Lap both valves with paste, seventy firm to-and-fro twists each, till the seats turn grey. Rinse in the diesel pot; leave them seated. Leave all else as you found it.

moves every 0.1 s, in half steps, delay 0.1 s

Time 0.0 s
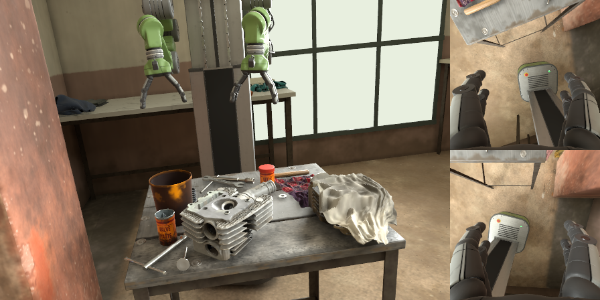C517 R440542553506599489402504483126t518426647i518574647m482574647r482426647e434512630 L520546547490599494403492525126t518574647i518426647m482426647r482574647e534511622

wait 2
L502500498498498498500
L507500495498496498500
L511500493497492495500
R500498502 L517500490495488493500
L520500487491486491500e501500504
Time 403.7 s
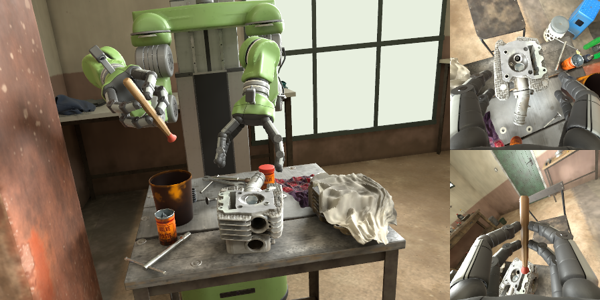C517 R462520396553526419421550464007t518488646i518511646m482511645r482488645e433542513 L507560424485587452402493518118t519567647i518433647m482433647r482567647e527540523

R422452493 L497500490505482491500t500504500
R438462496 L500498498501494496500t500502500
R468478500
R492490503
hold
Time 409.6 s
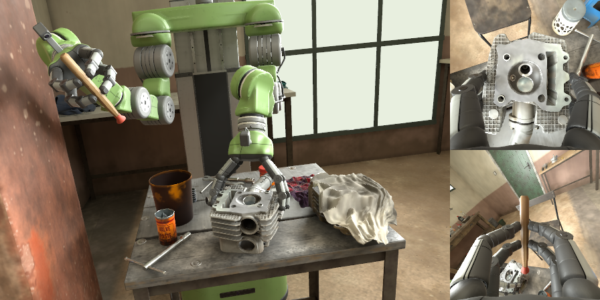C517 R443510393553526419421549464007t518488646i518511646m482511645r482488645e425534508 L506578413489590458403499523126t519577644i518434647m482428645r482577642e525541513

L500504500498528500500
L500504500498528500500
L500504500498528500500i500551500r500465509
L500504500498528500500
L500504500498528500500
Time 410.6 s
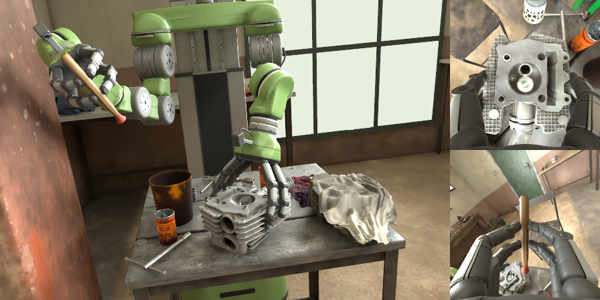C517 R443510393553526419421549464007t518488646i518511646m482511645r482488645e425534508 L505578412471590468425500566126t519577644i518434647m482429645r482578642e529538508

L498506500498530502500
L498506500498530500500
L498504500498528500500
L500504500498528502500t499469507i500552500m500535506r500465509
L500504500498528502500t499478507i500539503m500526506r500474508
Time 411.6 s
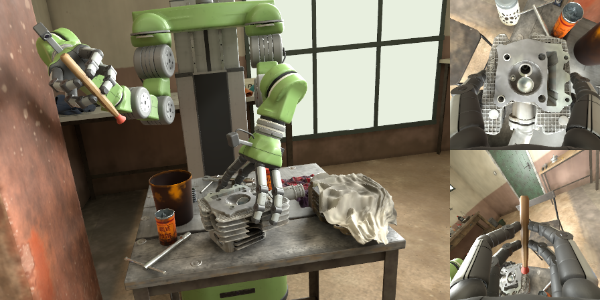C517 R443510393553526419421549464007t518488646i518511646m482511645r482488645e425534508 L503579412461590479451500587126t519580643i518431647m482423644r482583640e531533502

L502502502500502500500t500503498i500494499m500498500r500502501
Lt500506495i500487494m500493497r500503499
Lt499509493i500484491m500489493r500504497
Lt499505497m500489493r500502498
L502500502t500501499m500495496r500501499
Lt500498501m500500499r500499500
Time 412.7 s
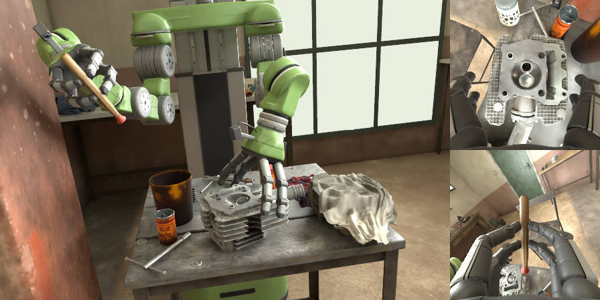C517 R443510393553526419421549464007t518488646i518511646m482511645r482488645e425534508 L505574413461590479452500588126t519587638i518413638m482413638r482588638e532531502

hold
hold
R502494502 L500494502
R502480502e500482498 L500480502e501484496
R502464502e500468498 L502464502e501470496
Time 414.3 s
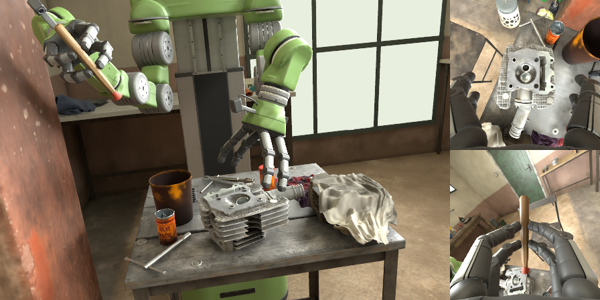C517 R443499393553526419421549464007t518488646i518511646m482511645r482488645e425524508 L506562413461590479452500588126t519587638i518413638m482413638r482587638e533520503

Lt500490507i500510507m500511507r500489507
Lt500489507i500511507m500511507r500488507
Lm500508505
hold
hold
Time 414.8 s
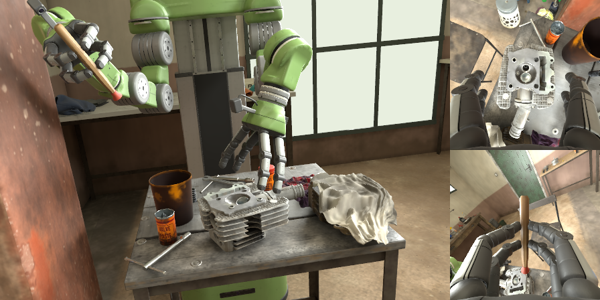C517 R443499393553526419421549464007t518488646i518511646m482511645r482488645e425524508 L506562413461590479452500588126t519575646i518425646m482424646r482575646e533520503

Lm500501500
L501498506t500497500i500503500m500504500r500497500
L495494522498506498500t500492500i500509500m500509500r500491500
L486490541495516495500t500489500i500512500m500512500r500488500
L482488554491530493500t500490500i500511500m500511500r500488500
L480492560489540488500t500492500i500511500m500511500r500489500
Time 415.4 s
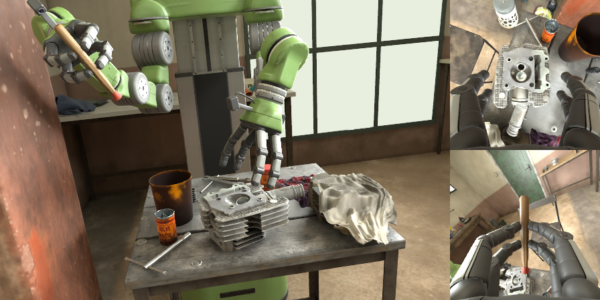C517 R443499393553526419421549464007t518488646i518511646m482511645r482488645e425524508 L505561417462590479457502590117t519566647i518434647m482434647r482566647e532522506

L480498554488546486500t500494500i500511500m500511500r500488500
L484504546487548488500t500495500i500511500m500511500r500488500
L487506539489550488500t500494500i500511500m500511500r500488500
Re500498498 L487506535489550488500t500493499i500511496m500511496r500488494e491516507
L489506533489548488500t500492499i500511493m500511492r500488490
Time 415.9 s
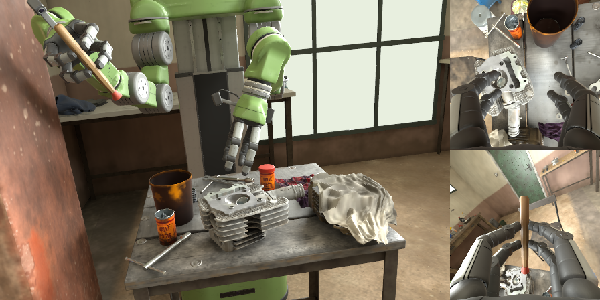C517 R443499393553526419421549464007t518488646i518511646m482511645r482488645e425523508 L500562431465592484498516599090t518556647i518450647m482450647r482548647e529527514

L492508531489548488500t500492500i500512488m500512487r500488485
L492508529489548488500t500491497i500512487m500512487r500489489
L490510527489548488500t500491493i500511490m500511491r500489493
L491512525489550490500t500491490i500510495m500511496r500490498
L492512525489550490500t500489487i500509498m500510499r500490499
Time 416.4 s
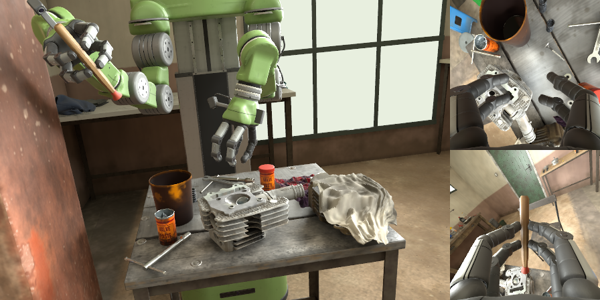C517 R443499393553526419421549464007t518488646i518511646m482511645r482488645e425523508 L497564438469595489544524586056t518542644i518469632m482469632r482529631e527531517

L493512523489548490500t500489491i500512500m500512500r500489500
L493510523489548490500t500490494i500507500m500505500r500495500
L493512523491548491500t500493498i500505500m500505500r500495500
L493512521491550491500t500494499i500504500m500503500
L495512520491550491500t500494500
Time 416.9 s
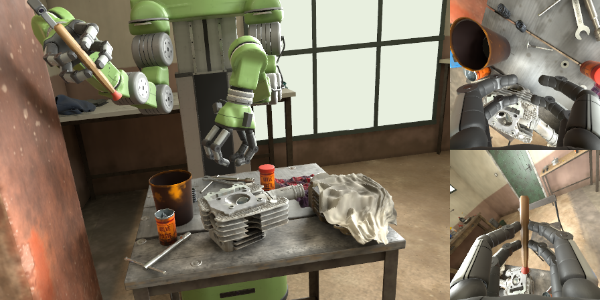C517 R443499393553526419421549464007t518488646i518511646m482511645r482488645e425523508 L495568445474596493580526554029t518526631i518481631m482481631r482518631e525535520

L495514522491548491500t500493500
L493512521491548493500t500494500
L493512519491550493500t500495500
L495514520493550491500t500499499i500503498m500504498r500497498
L495514520493550491500t500499500i500500499m500501500r500499500e493504507
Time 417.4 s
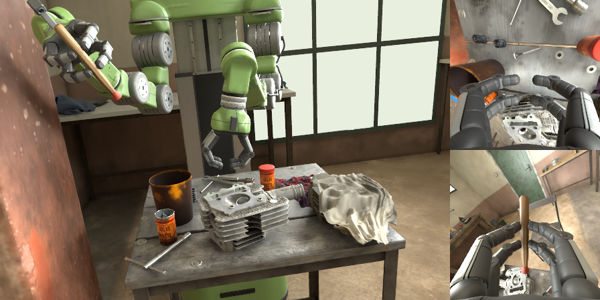C517 R443499393553526419421549464007t518488646i518511646m482511645r482488645e425523508 L493572449479598496597521508017t518517631i518485631m482484631r482516631e523539522

L494512517493550493500t500499500i500499500r500501500e494502511
L496512518491550493500r500501501e495504509
L496514518493548491500i500499501m500499500e494508511
L494514517493548491500e493506507
L496516518495550493500e495508509
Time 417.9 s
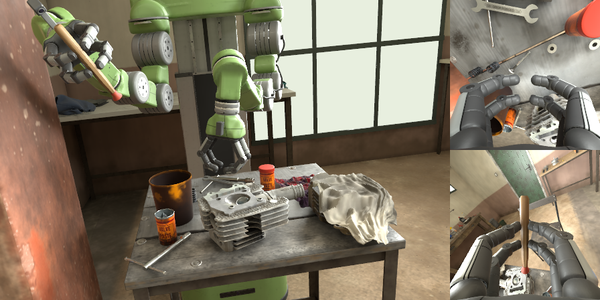C517 R443499393553526419421550464007t518488646i518511646m482511645r482488645e425523508 L491576454486599497591512461016t518516631i518484630m482485631r482515631e521541525

L496514518495550493500e495506509
Re499504496 L496516516493550491500e494506511
Re499502496 L496518516493550491500e495514509
L496522516495550493500
L496524516497546494500
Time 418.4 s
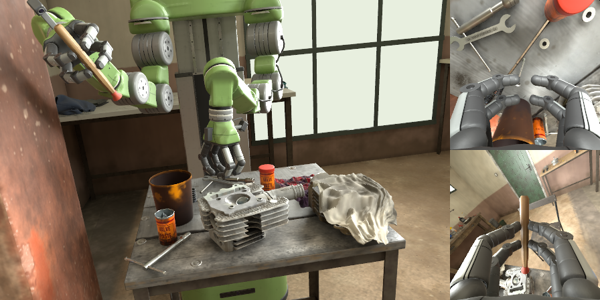C517 R443499393553526419421549464007t518488646i518511646m482511645r482488645e425523508 L490581458492600497564503423016t518516631i518484631m482485631r482515631e519543529

L499524510499528496500
L499522504498510498500e499508504
L502514502
L502504502500500500500
hold
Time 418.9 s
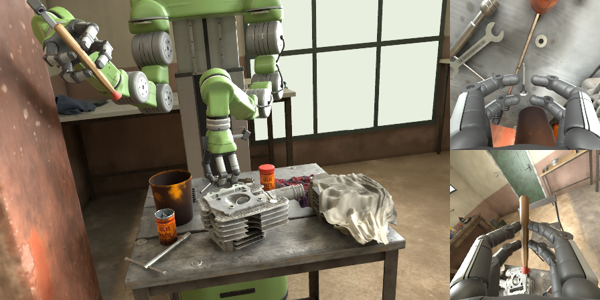C517 R443499393553526419421550464007t518488646i518511646m482511645r482488645e425523508 L489587460495600497545499411016t518516631i518484631m482485631r482515631e519547531

hold
L498522502500498500500
L495546503500496500500
L497548504
L500536502
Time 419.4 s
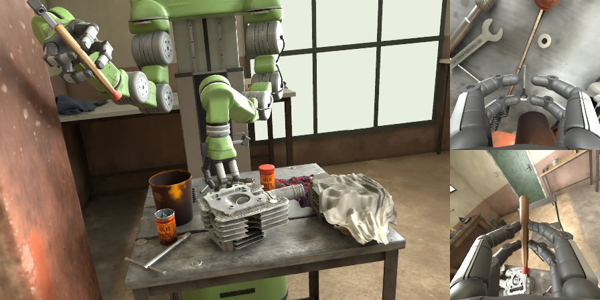C517 R443499393553526419421549464007t518488646i518511646m482511645r482488645e425523508 L489590460495600497546500411016t518516631i518484631m482485631r482515631e519550531

L502524500
L502516500
hold
hold
hold
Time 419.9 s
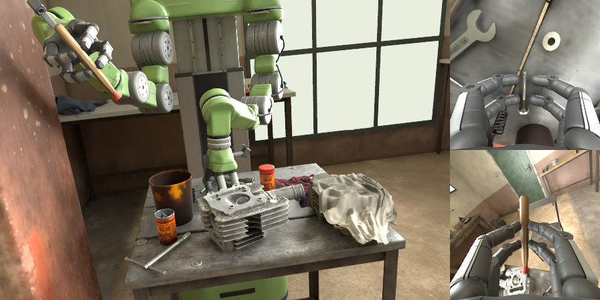C517 R443499393553526419421549464007t518488646i518511646m482511645r482488645e425523508 L488599460495600497547500411016t518516631i518484631m482485631r482515631e519553532

Lt500497500i500503500m500503500r500497500
Lt500495500i500505500m500505500r500495500
Lt500495500i500505500r500495500
Lt500496500i500505500m500505500r500495500
Lt500497500i500505500m500505500r500495500
Lt500497500i500505500m500505500r500495500
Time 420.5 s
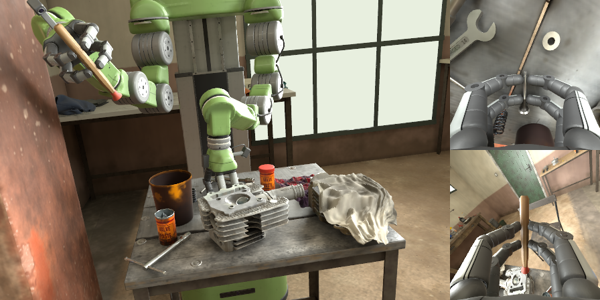C517 R443499393553526419421549464007t518488646i518511646m482511645r482488645e425523508 L488598460495600497547500412005t518510631i518490631m482490631r482510631e519553532

L502500502t500496500i500505500m500501500r500499500
Rt500525486m500467480r500537476 Lt500496500i500501500
Lt500499499i500503498m500504498r500496498
Lt500498497i500506496m500507496r500493496
hold
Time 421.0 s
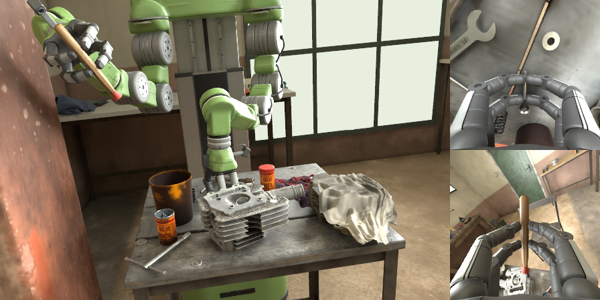C517 R443499393553526419421549464007t518488646i518511646m482511645r482488645e425523508 L488598460495600497547500411000t518508631i518492631m482491631r482508631e519553532

hold
Lt500498499i500505497
R502498502
L502498502
L502492502
L500484502
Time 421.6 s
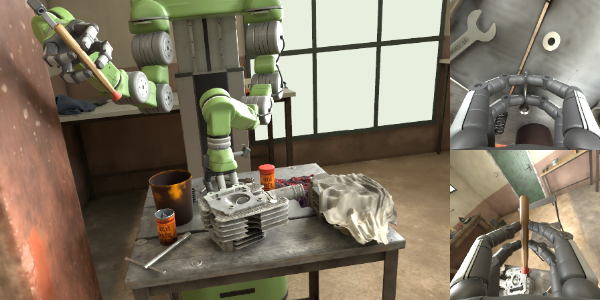C517 R443499393553526419421549464007t518488646i518511646m482511645r482488645e425523508 L488598460495600497547500412000t518508630i518493630m482492630r482508631e519553532

L500480502
L502482502
L502488502
hold
hold
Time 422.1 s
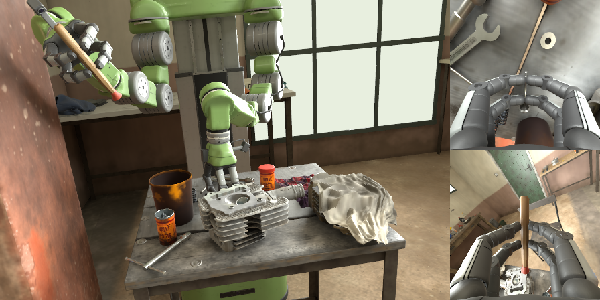C517 R443499393553526419421549464007t518488646i518511646m482511645r482488645e425523508 L488594460495600497547500412000t518508630i518493630m482493630r482507630e519551531

L502470502t500497498i500506497m500506497r500494497
L502444502t500495497i500509495m500509495r500490495
L502456502i500510494r500490494
L502486502
hold
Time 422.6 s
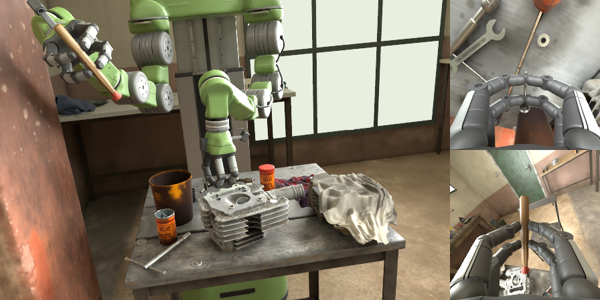C517 R443499393553526419421549464007t518488646i518511646m482511645r482488645e425523508 L488587460495600497547499412000t518508630i518493631m482493630r482507631e519547531

hold
L499486496501480508500
L495472489504458517500
L492464483509440521500
L491458481513430524500
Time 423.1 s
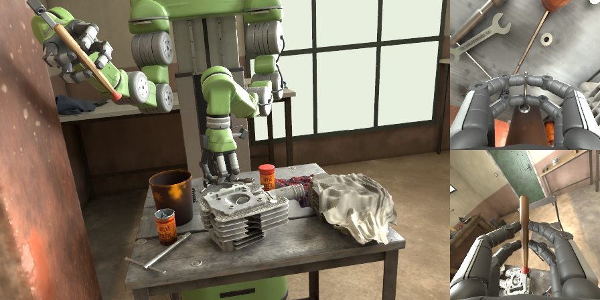C517 R443499393553526419421550464007t518488646i518511646m482511645r482488645e425523508 L488584459490599497559504420000t518508630i518493631m482493630r482507631e519545530

L489456478513426526500
L489456478515424526500
L489458478519426527500
L489458476521428527500
L489460476522428527500e510482485
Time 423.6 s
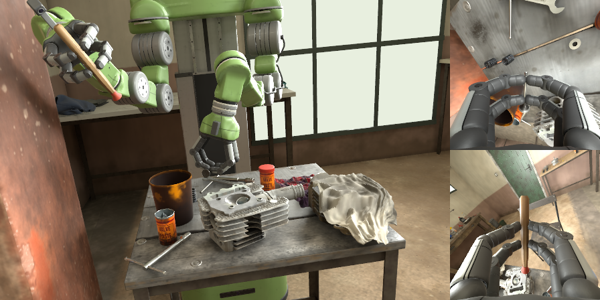C517 R443499393553526419421549464007t518488646i518511646m482511645r482488645e425523508 L484573452468595497593530477000t518508630i518493631m482493630r482507631e523536526

L489462476524428528500
L487464476529430526500
L487464474530430528500
L485464474530430528500
L485466474530432528500
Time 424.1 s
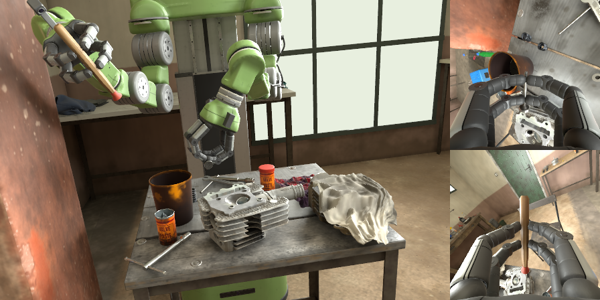C517 R443499393553526419421549464007t518488646i518511646m482511645r482488645e425523508 L479563445449586491574548547000t518508630i518493631m482493630r482507631e525530523

L484470472532434531500
L482472469534434531500
L480474467536436531500
L481476465538438533500
Re500498498 L479480463538438535500e499504490
